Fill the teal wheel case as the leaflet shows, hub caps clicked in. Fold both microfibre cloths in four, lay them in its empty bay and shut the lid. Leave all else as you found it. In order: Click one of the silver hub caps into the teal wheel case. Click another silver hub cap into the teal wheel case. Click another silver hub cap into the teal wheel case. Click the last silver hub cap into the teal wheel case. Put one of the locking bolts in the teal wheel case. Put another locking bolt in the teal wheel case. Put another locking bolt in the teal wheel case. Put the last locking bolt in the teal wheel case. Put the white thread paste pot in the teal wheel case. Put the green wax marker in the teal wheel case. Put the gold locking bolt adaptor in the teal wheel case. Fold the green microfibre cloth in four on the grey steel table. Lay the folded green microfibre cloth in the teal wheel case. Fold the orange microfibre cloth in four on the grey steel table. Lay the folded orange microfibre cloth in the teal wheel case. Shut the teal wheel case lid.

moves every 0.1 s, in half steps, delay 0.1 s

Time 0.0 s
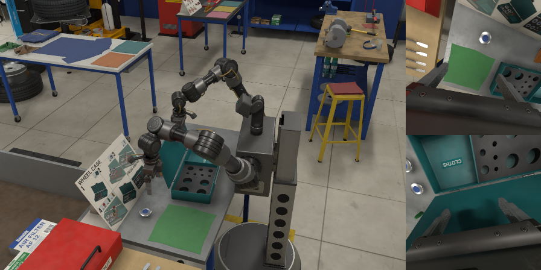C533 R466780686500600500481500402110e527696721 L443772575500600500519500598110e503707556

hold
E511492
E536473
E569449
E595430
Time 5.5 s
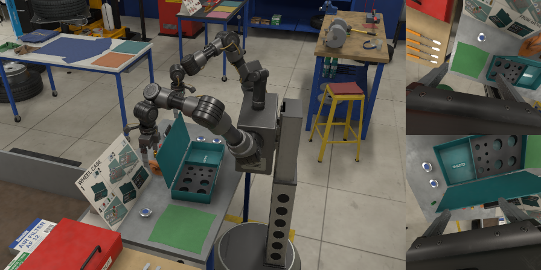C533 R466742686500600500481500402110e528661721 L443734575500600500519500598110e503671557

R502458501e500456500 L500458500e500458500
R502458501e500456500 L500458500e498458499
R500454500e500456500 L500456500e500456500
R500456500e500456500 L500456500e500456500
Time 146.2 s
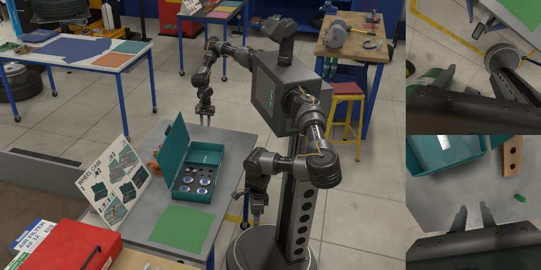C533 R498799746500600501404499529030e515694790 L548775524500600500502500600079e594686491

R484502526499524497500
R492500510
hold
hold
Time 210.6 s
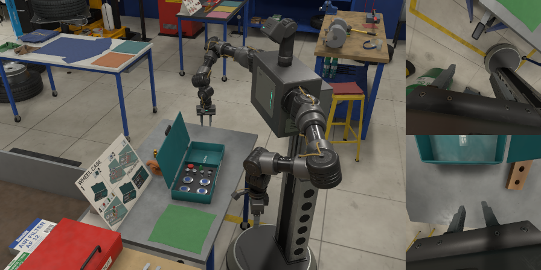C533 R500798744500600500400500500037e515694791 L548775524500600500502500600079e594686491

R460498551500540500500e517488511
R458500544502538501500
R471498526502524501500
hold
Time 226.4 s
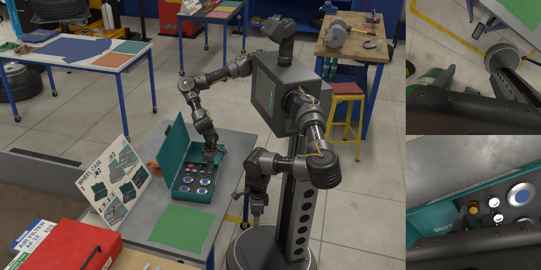C533 R506819662500600500467500405028e479718708 L548775524500600500502500600079e594686491

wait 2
R499476502 L495500509500504500500
R500450500 L488500517500510500494
R498434495500506500500 L478498526500520500500
R496436492500514500503 L472498535500528500492
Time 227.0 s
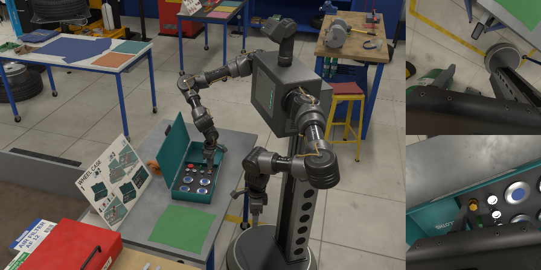C533 R506814662500600500467500405028e477715708 L547775525500600500505500600079e592686491

R496450488500522500500 L470498540500534500500e442492507
R496468488502528501500e496484492 L470498540499536502497e441484510
R496476488503532499500e497484486 L470498540499538502500e440484512
R497478486500534500500e495480485 L470498542500538500500
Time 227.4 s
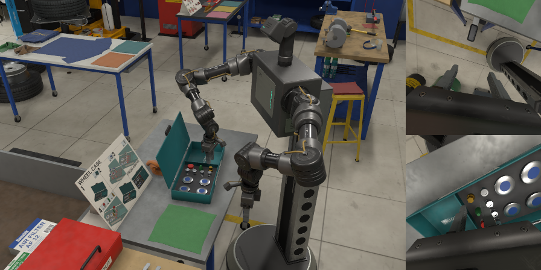C533 R505803660500600500454500411031e476708706 L541774533500600500528500596068e580684493

R497478486500534500500e496482488 L472496541501538498500
R495476485500534500503e498484489 L470496542500538500495
R495476485500534500500e497476484 L470498542500538500500
R495478485500532500500e496464477 L470498542500538500497e441490521
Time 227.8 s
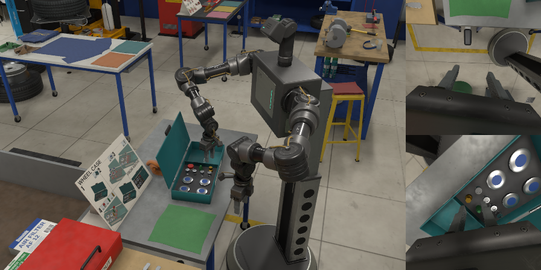C533 R504798657500600500434500425034e475704703 L535774541500600500553500585063e567682496

R495478483500532500500e497466480 L470496542502538501500e446486525
R495476485500532500503 L470496542502538501500
R495476485500534500500 L472498543500540500500
R495478485500534500500 L472498543500540500495
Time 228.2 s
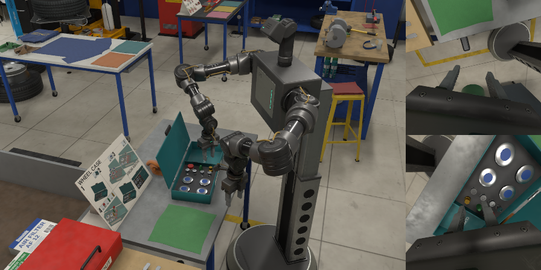C533 R503794654500600500418500443037e474698700 L528773550500600500574500567060e555681502

R495478483500534500500 L470496542500538500500
R495476483500532500500e500472483 L470496542500538500497
R495476485500532500500e499468485 L470498540500538500500
R495476485500532500504 L470498540500538500500
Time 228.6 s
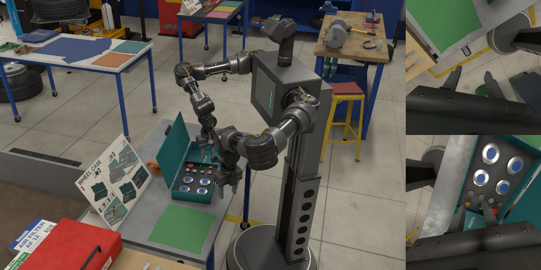C533 R502789650500600500407500464037e474694697 L522773559500600500590500544052e545680508

R497478484500532500500 L470498540500538500500
R495478485500534500505e502474484 L472498543500538500495
R495478485500534500500 L471498545499538502500e459494536
R495476485500532500500 L470496542501538503500e462492539
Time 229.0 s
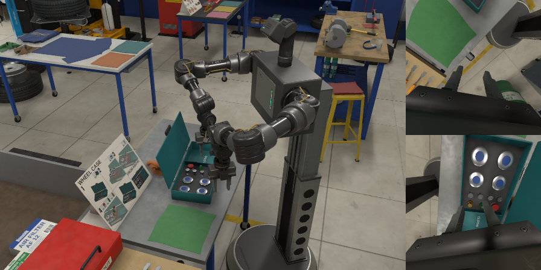C533 R501784647500600500401500487042e474689695 L516772567501600500598500517047e535680516

R497478486500530500500 L471496538500536500500
R496482488500528500500e502476490 L474498535500532500497
R498484489500522500500 L481498529500526500500
R496488492500516500503 L487498519502518501500
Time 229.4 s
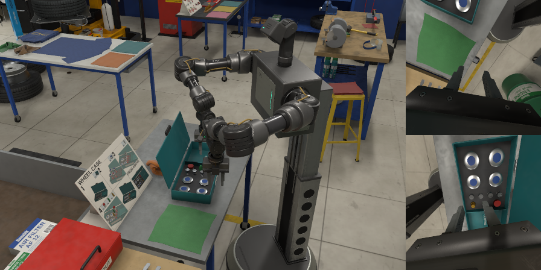C533 R500780644500600500400500507042e475685692 L511772575500600500600500494044e528679524

R499494496 L494500511502510501500
hold
hold
hold
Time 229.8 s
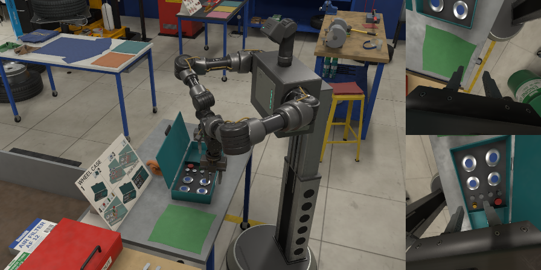C533 R500778643500600500401500517045e475683692 L508772578500600500598500483044e526679526

R499500502
hold
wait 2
B500500502
B500500508
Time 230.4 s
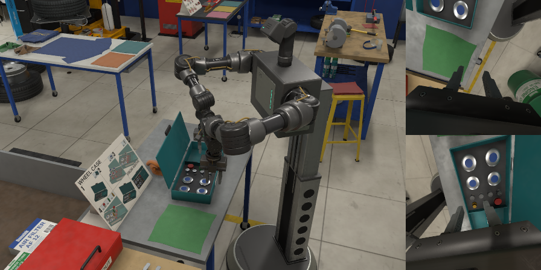C533 R500778643500600500401500517045e475683692 L508772578500600500599500483044e526679526

B500500518
B500500527
R501500496 L501500496 B500500536
B500500545
